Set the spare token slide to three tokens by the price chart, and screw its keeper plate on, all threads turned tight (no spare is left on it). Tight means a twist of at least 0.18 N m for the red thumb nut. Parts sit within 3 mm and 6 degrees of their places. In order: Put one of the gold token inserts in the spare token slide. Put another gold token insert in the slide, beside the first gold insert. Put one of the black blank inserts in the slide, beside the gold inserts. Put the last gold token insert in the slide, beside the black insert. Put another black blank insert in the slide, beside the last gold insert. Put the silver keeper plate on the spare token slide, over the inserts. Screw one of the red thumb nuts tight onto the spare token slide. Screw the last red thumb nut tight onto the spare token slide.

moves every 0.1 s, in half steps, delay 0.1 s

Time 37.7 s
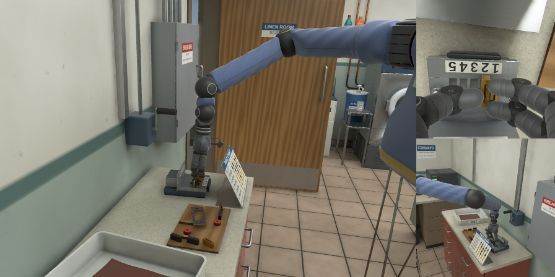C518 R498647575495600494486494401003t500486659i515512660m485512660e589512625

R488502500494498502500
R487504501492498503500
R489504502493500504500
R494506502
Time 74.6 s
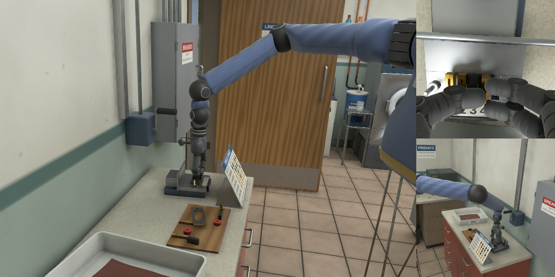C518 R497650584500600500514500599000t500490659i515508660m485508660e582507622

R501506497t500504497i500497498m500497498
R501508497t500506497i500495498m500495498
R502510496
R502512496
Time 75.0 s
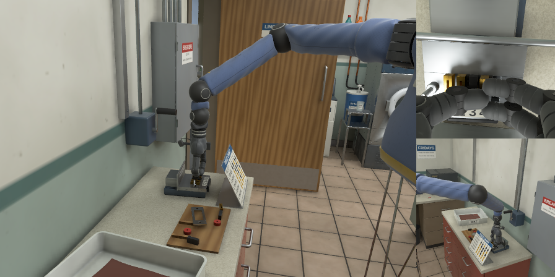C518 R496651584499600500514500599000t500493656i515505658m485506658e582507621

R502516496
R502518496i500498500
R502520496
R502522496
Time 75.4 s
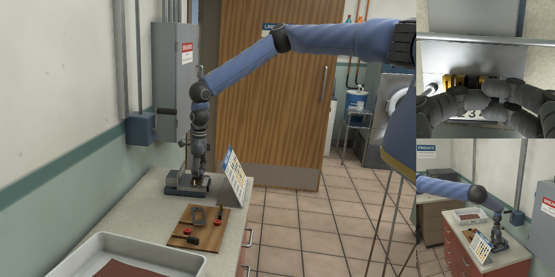C518 R496652584499600500514500599000t500493656i515505657m485505657e581508621

R502526496
R502528496
R502528496
R502530496
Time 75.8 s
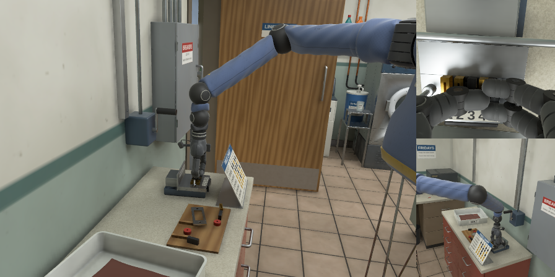C518 R496653584499600500514500599000t500493655i515505656m485506656e581508621

hold
hold
R504520495
R504510495
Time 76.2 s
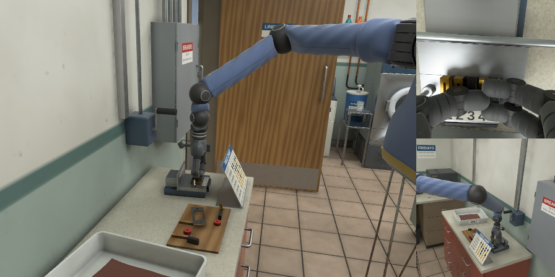C518 R496653584499600500514500599000t500493654i515505656m485506655e581509621

R503504493
R503498493
hold
hold
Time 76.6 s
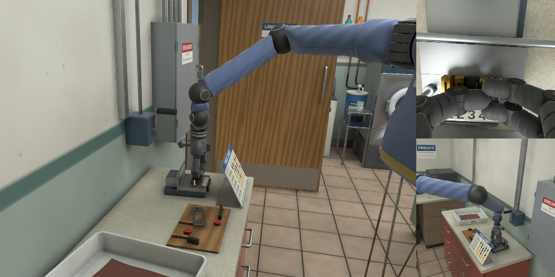C518 R496653584500600500514500599000t500493656i515505658m485506658e581508621

hold
R502492496t500501499i500499500m500499500
R502484496t500495501i500505501m500505501
R502468496t500488503i500512502m500512502
R504452495t500486503i500514502m500514502
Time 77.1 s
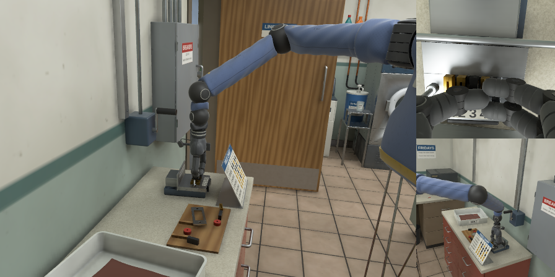C518 R496652584500600500514500599000t500492657i515506658m485506658e582508621

R505430485501502502500t500490501m500510501
R503418472503504505500e513470506
R503414446506504513500e517468508
R505422419508506521500e513480506
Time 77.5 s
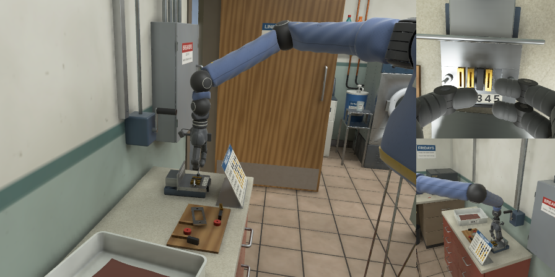C518 R496639581497600501515499599018t500479659i515519660m485520660e586503623

R505440397510508527500e503486501
R506462387510508531500
R503474382506508532500
R504482379501508528500
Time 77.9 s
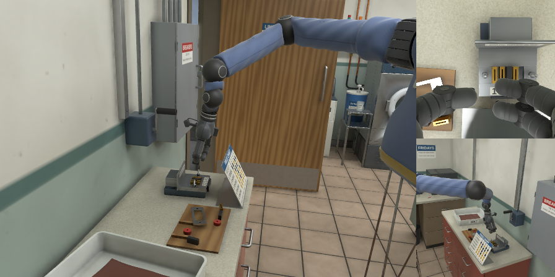C518 R497626562479597509521496598019t500478658i515520660m485520660e586499623

R503490379496508519500e445502469
R502492377490508511500e434494459
R501496376488508503500
R502500377487508499500
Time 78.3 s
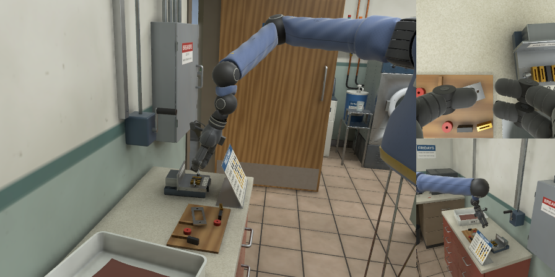C518 R496624537465593509527501596019t500478658i515520660m485520660e573499616

R502504377486508490500
R501510379488508481500e411502424
R496516382490506473500e405502411
R496526386491506468500e411508405
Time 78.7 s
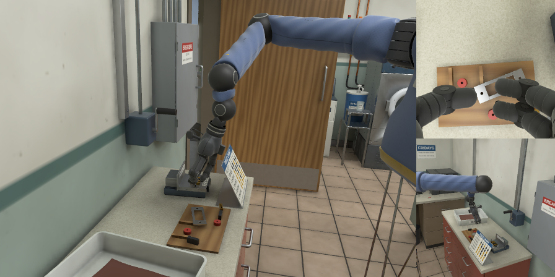C518 R496625511471596503534507594019t500478658i515520660m485520660e555499601

R499544394496506467500
R498558408498506471500
R497568433499504479500
R502580458500502486500
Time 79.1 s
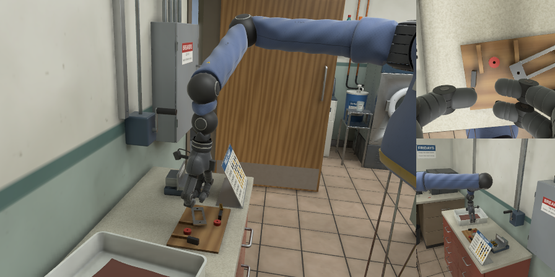C518 R496633491491600500539503592019t500478658i515520660m485520660e536503580

R504570481
R503550493e494532487
R502526499
hold
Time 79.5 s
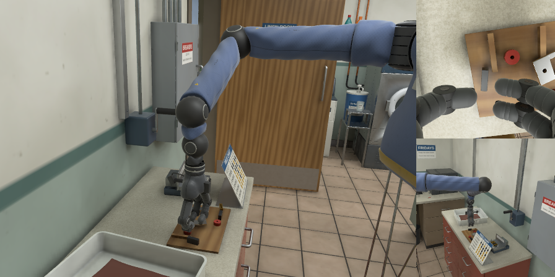C518 R496649484501600501540499592019t500478658i515520660m485520660e530512572

hold
hold
hold
hold
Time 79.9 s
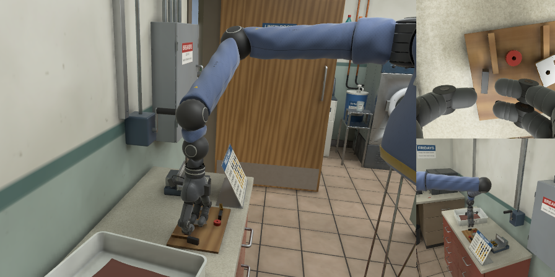C518 R496650483500600500540500592019t500478658i515520660m485520660e530513572

R502508499
R504520500
R504530500500502500500
R503532498
R503526498
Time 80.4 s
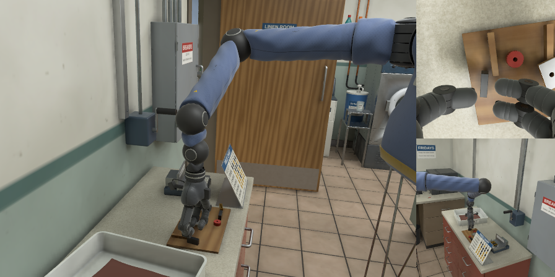C518 R496653484500600500540500592019t500478658i515520660m485520660e530515571

R502518499
R502514499
R503512498
hold
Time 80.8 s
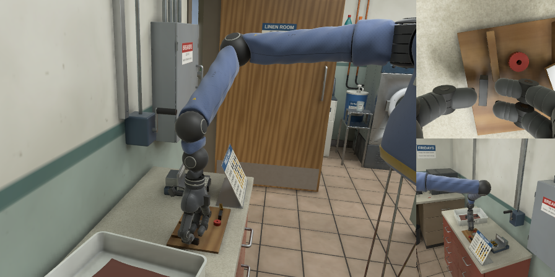C518 R496659484500600500541500591019t500478658i515520660m485520660e530519571

hold
hold
Rt500506500i500495500m500495500
hold
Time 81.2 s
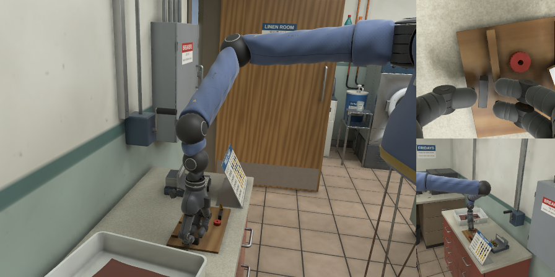C518 R496660484500600500541500591019t500478658i515520660m485520660e530519570

Ri500495500m500495500
Rt500503500i500494500m500495500
Rt500503500i500495500m500495500
Rt500503500i500494500m500495500
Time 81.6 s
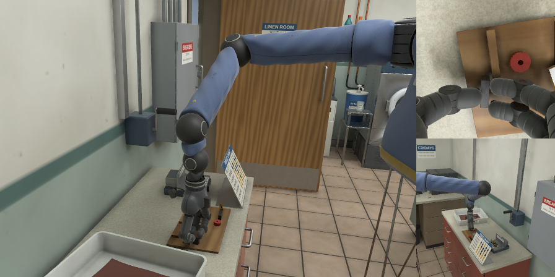C518 R496660484500600500541500591006t500484659i515513661m485514660e530519570

Rt500499499i500499499m500500499
Rt500502498i500497498m500498498
R501498497i500498498
R501492497t500503499i500498499
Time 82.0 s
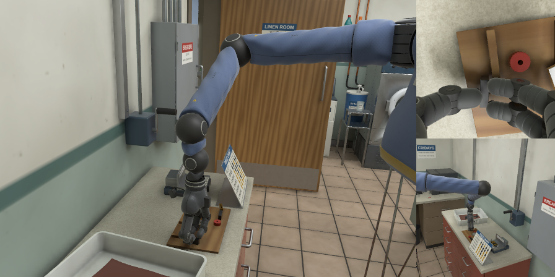C518 R496660484500600500541500591004t500484658i515511660m485512659e530519570

R502478499m500498499
R504460500t500504498i500497499m500497499
R506438501499500503500
R508416509500498504500t500505497i500496498m500496499e514450526
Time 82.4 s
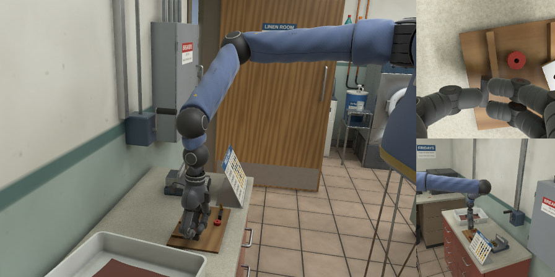C518 R496656484500600500541500591004t500485658i515511660m485512659e531517571

R513402527500496512500i500495498e528436548
R518398548501494521500t500506497m500495498
R526412574503492527500t500507497
R520424594503492531500t500508496i500494497m500494497
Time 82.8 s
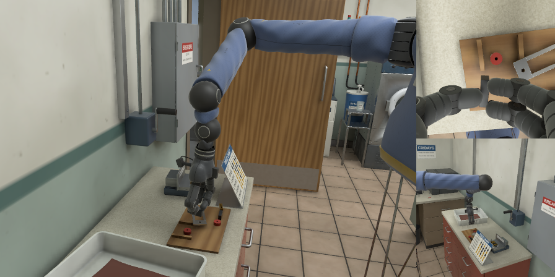C518 R498638490491600500538503592004t500485659i515511661m485511660e537505582

R520452609508492531500
R518466617511492529500e605494601
R512476618511490521500e604496592
R506484622512490511500e606498584
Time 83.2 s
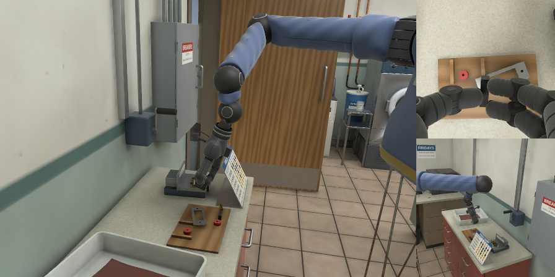C518 R501626512469595503531507595003t500485659i515511661m485511660e557500603

R503490624514492503500e600502571
R500494626514492500500e591504561
R496498624512492492500
R493500623509492485500
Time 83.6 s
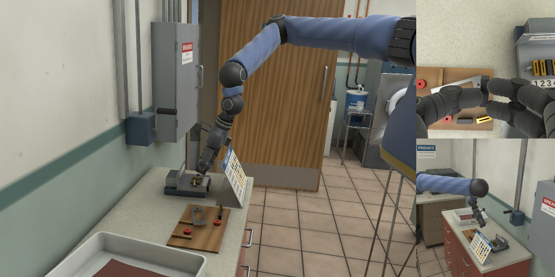C518 R501624542465593510523499597003t500485659i515511661m485511660e578499619

R489506623507494477500
R485512621502494470500e521496510
R480524617498494468500e500498500
R477536612498496471500e487506494
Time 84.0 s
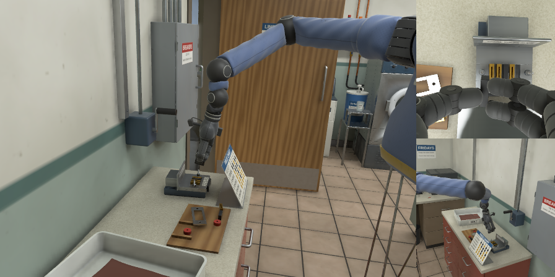C518 R499626565479597511518493598003t500485659i515511661m485511660e588499625

R480554596498498478500e476518489
R484568567499498487500e469522484
R490570540498500494500
R496560517
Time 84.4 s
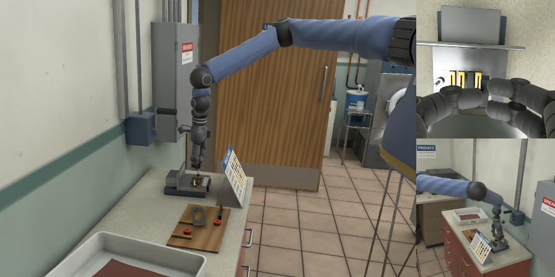C518 R495640587497600507514494599003t500485659i515511661m485511660e585501623

R500540504
hold
R502500496
hold
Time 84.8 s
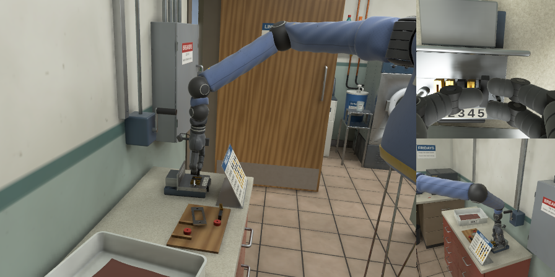C518 R494647588497600507515494599003t500485659i515511661m485511660e582505622

hold
hold
R508498495503500501500
R515498493505500504500
R517500494505500504500
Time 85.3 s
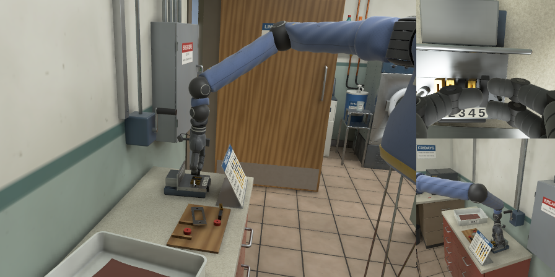C518 R495647588496600508515492599003t500485659i515511661m485511660e582505622

R517502496503498505500
R510506496502498503500
R503510498
R501510497
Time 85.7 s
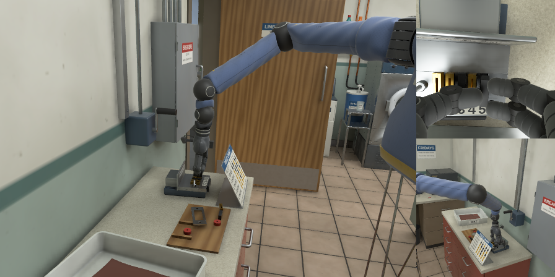C518 R497649587493599510514491599003t500485659i515511661m485511660e584506623

R502506499
R503502498
R505500497
hold
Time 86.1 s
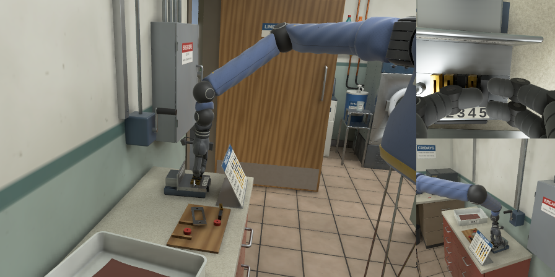C518 R497651587494599510514491599003t500485659i515511661m485511660e584507622

R504498495
R503500498493500497500
R503500501487500494500t500508495i500494498m500493496
R500502504483500492500
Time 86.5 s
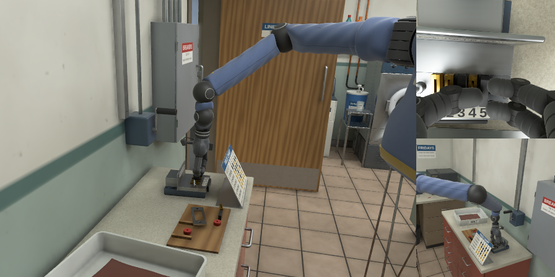C518 R497651587495600507514493599003t500485659i515511660m485511660e584507623

R500504504484500494500
R502502503491500496500
R503502501496500498500
hold
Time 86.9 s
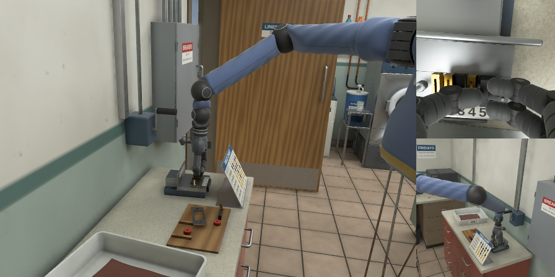C518 R497651588498600499514502599003t500485659i515511661m485511660e585508623

hold
Rt500506496i500496498m500495497
Rt500502499i500498499m500498499
R502500499t500499500i500501500m500501500
Rt500498500i500503500m500503500
Rt500496500i500504500m500504500
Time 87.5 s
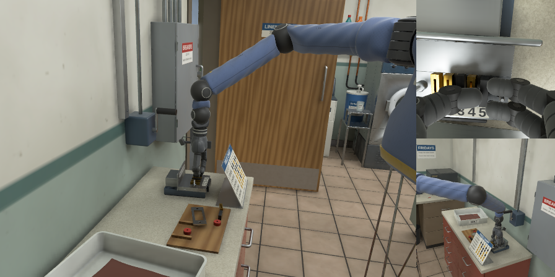C518 R497651588499600498514502599004t500484659i515511660m485511659e585508623

R503498498t500496500i500504500m500504500
Rt500497500m500503500
Rt500499500i500503500
Rt500501500
hold
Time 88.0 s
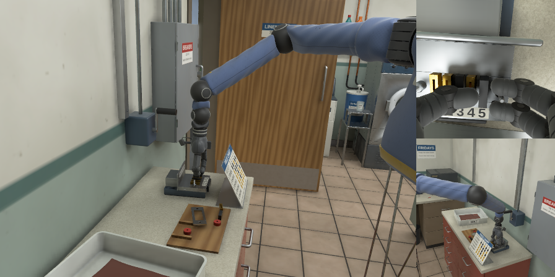C518 R497652588499600498514502599013t500480659i515515660m485515660e585508623

R502494499
R502492499t500501500
R503488498
R502484496
R502482496
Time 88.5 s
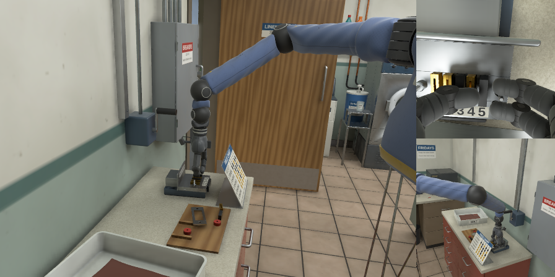C518 R497651588499600498514502599012t500482659i515517660m485516660e585507623

hold
R502494499
hold
hold
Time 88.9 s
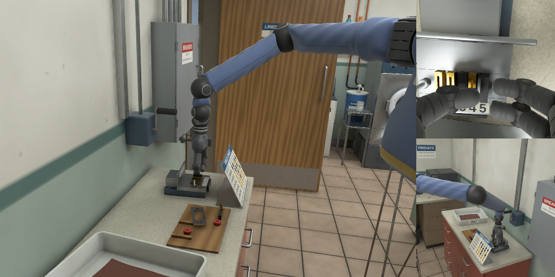C518 R497649588499600498514502599012t500482659i515517660m485516660e586507623

R503498498502502499500t500504500i500495500m500496501
R503500498503504498500t500505500
R503500498t500505500i500494500m500495500
R502502499t500504500i500494500m500495500e490500495
